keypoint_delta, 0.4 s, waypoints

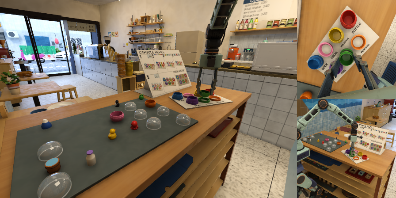R 302 204 686, 0 100 1, 96 0 -27, 51. Base. Camera 272, 0 35 94, 100 -1 0

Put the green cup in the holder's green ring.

R501525499487500503511500496 B500500500
